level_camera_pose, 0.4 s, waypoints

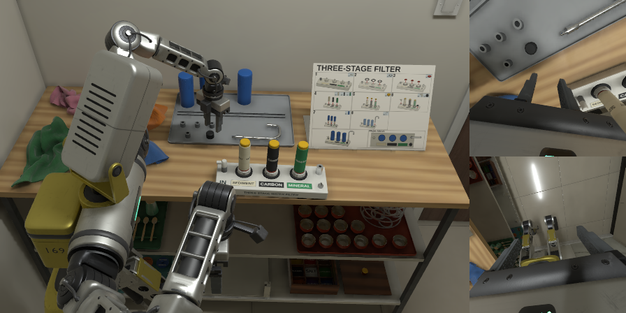R -26 825 532, 0 100 0, -1 0 -100, 110. L -62 978 1178, -2 100 -3, 74 -1 -68, 42. Base. Camera 1938, 1 69 72, 100 -1 0
R494706383500600500499500400110 L485744545498600497574499432042 B500500500

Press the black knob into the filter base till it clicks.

L480752560500600500589500453042
